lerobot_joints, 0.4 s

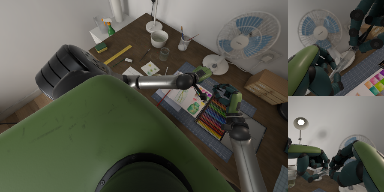R joints 21 42 -47 104 -2 13 74, 517 -36 223, 29 86 -42, 60 18 78, 3, tips 16 37 124, 24 55 125, 7 56 125, -10 41 58, -21 40 53. L joints 19 20 -44 116 -16 -62 50, 549 43 177, 49 -12 -86, -86 9 -51, 3, tips 18 -34 107, 19 -57 108, 6 -45 62, -10 -43 56, -22 -42 51. Camera 86 42 675, 23 28 -93, 76 -65 0
{"right_j1.pos": 21.2, "right_j2.pos": 41.6, "right_j3.pos": -46.9, "right_j4.pos": 104.1, "right_j5.pos": -1.9, "right_j6.pos": 13.1, "right_j7.pos": 73.5, "right_grip.pos": 4, "right_thumb_x.pos": 15.7, "right_thumb_y.pos": 37.0, "right_thumb_z.pos": 123.6, "right_index_x.pos": 23.6, "right_index_y.pos": 54.8, "right_index_z.pos": 125.2, "right_middle_x.pos": 6.6, "right_middle_y.pos": 56.1, "right_middle_z.pos": 125.0, "right_ring_x.pos": -9.6, "right_ring_y.pos": 40.5, "right_ring_z.pos": 57.8, "right_little_x.pos": -21.2, "right_little_y.pos": 39.5, "right_little_z.pos": 52.7, "left_j1.pos": 18.7, "left_j2.pos": 20.4, "left_j3.pos": -43.8, "left_j4.pos": 115.7, "left_j5.pos": -16.1, "left_j6.pos": -61.9, "left_j7.pos": 49.7, "left_grip.pos": 3, "left_thumb_x.pos": 18.2, "left_thumb_y.pos": -33.6, "left_thumb_z.pos": 106.5, "left_index_x.pos": 18.5, "left_index_y.pos": -57.5, "left_index_z.pos": 108.3, "left_middle_x.pos": 6.4, "left_middle_y.pos": -45.5, "left_middle_z.pos": 62.3, "left_ring_x.pos": -10.0, "left_ring_y.pos": -42.9, "left_ring_z.pos": 55.9, "left_little_x.pos": -21.9, "left_little_y.pos": -42.1, "left_little_z.pos": 51.0}

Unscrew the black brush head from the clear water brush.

{"right_j1.pos": 34.0, "right_j2.pos": 38.9, "right_j3.pos": -51.4, "right_j4.pos": 86.8, "right_j5.pos": -21.7, "right_j6.pos": 50.1, "right_j7.pos": 56.4, "right_grip.pos": 0, "right_thumb_x.pos": 16.6, "right_thumb_y.pos": 51.0, "right_thumb_z.pos": 118.4, "right_index_x.pos": 21.8, "right_index_y.pos": 47.7, "right_index_z.pos": 122.4, "right_middle_x.pos": 5.6, "right_middle_y.pos": 48.1, "right_middle_z.pos": 121.0, "right_ring_x.pos": -10.6, "right_ring_y.pos": 41.8, "right_ring_z.pos": 56.5, "right_little_x.pos": -21.3, "right_little_y.pos": 40.8, "right_little_z.pos": 51.5, "left_j1.pos": 18.7, "left_j2.pos": 20.5, "left_j3.pos": -43.8, "left_j4.pos": 115.6, "left_j5.pos": -16.0, "left_j6.pos": -61.9, "left_j7.pos": 49.7, "left_grip.pos": 0, "left_thumb_x.pos": 19.2, "left_thumb_y.pos": -44.5, "left_thumb_z.pos": 100.6, "left_index_x.pos": 20.3, "left_index_y.pos": -47.6, "left_index_z.pos": 103.0, "left_middle_x.pos": 6.4, "left_middle_y.pos": -45.5, "left_middle_z.pos": 62.2, "left_ring_x.pos": -10.1, "left_ring_y.pos": -43.0, "left_ring_z.pos": 55.5, "left_little_x.pos": -21.5, "left_little_y.pos": -42.1, "left_little_z.pos": 51.1}
